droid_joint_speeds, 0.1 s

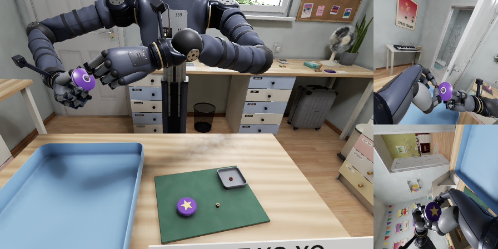R joints 48 67 -71 104 -133 -20 -20, 574 -192 335, 25 83 50, 82 8 -56, 48, tips 16 18 124, 23 82 128, 7 80 124, -10 43 56, -22 42 51. L joints 67 16 -64 80 90 -33 35, 594 -149 359, -26 -83 -50, -89 40 -21, 1, tips 17 -34 107, 18 -56 109, 6 -45 62, -10 -43 56, -22 -42 51. Torso joints 771. Base. Camera 1038 56 504, -85 2 -52, 0 100 4

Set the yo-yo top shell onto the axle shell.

[0.01, 0.02, -0.01, -0.01, -0.01, -0.03, 0.02, 0.65, -0.011, 0.002, 0.008, 0.000, 0.000, 0.000, 0.000, 0.000, 0.000, 0.000, 0.000, 0.000, 0.000, 0.000, 0.000, 0.01, -0.03, -0.02, -0.02, -0.03, 0.01, 0.03, 1.00, 0.000, 0.000, 0.000, 0.000, 0.000, 0.000, 0.000, 0.000, 0.000, 0.000, 0.000, 0.000, 0.000, 0.000, 0.000, -0.002, 0.000, 0.000, 0.00]
